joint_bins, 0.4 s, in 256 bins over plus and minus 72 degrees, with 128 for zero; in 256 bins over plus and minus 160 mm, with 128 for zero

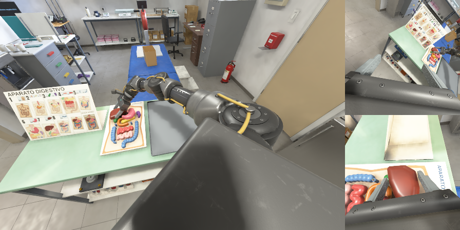R joints 76 21 -106 30 -28 44 -122, 754 -228 897, 31 66 -68, 91 -42 0, 79. L joints 63 115 -43 143 -44 8 -44, 375 432 1214, 72 -30 -63, -13 -95 29, 110. Torso joints 795. Base. Head -50 49. Camera 100 -60 1488, 42 -51 -75, -77 -64 0

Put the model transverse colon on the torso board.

132 133 130 138 124 123 129 183 128 128 128 128 128 128 128 255 128 128 128 128 128 128
